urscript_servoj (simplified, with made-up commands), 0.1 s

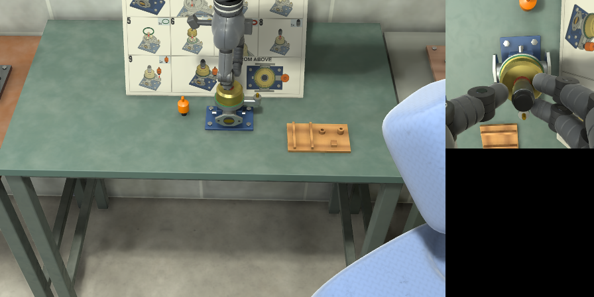R joints 142 -4 -145 97 -26 45 -143, 764 83 147, 0 0 -100, 91 -42 0, 24, tips 0 -24 176, 15 23 178, -15 22 178. Torso joints 560. Base. Camera -232 378 1070, 64 -18 -75, -28 -96 -1
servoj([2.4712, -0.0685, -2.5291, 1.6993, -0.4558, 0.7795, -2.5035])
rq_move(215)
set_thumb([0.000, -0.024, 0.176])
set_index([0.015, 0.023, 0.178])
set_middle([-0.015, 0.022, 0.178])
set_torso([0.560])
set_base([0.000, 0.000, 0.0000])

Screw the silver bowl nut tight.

servoj([2.4288, -0.0203, -2.4453, 1.6901, -0.5947, 0.7569, -2.2997])
rq_move(232)
set_thumb([0.000, -0.020, 0.176])
set_index([0.015, 0.018, 0.178])
set_middle([-0.015, 0.018, 0.178])
set_base([0.000, 0.000, -0.0002])
